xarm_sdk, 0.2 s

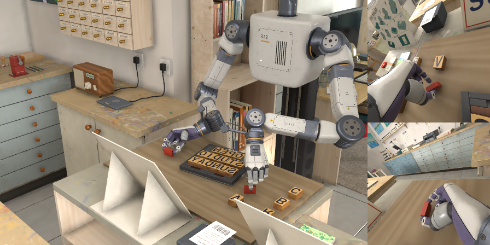R 533 -202 45, 85 14 -51, 16 -99 0, 22, tips 14 21 124, 15 71 125, 7 45 63, -10 43 57, -22 42 52. L 539 200 51, 0 1 -100, -75 -66 -1, 11, tips 15 -28 125, 15 -65 126, 6 -43 75, -9 -40 66, -21 -39 59. Base. Camera 1596 930 825, -65 -65 -39, -70 72 -2
right.set_servo_cartesian([532.9, -202.0, 45.3, -179.6, -59.7, 8.6])
right.set_gripper_position(198)
right.move_thumb(14.0, 20.6, 124.1)
right.move_index(15.1, 71.0, 125.5)
right.move_middle(6.6, 45.1, 63.0)
right.move_ring(-10.0, 42.6, 56.8)
right.move_little(-22.1, 42.1, 51.5)
left.set_servo_cartesian([538.6, 199.8, 50.8, -179.6, 0.3, -49.0])
left.set_gripper_position(101)
left.move_thumb(15.3, -27.8, 124.7)
left.move_index(15.0, -65.2, 125.6)
left.move_middle(6.1, -43.3, 74.7)
left.move_ring(-9.5, -40.0, 65.8)
left.move_little(-20.8, -38.9, 59.3)
base.move(0.0, 0.0, 0.0)

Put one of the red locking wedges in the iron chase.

right.set_servo_cartesian([532.8, -201.9, 38.2, -179.1, -59.5, 8.0])
right.set_gripper_position(65)
right.move_thumb(14.5, 25.1, 123.6)
right.move_index(15.1, 67.0, 125.0)
right.move_middle(6.7, 45.2, 63.0)
right.move_ring(-10.1, 42.6, 56.8)
right.move_little(-21.3, 41.8, 50.8)
left.set_servo_cartesian([538.7, 199.9, 45.0, -179.6, 0.3, -49.1])
left.set_gripper_position(29)
left.move_thumb(15.3, -33.8, 124.7)
left.move_index(16.0, -59.2, 125.6)
left.move_middle(5.8, -43.4, 75.0)
left.move_ring(-9.8, -40.2, 65.9)
left.move_little(-20.9, -39.0, 58.9)
base.move(0.0, -0.1, 0.0)
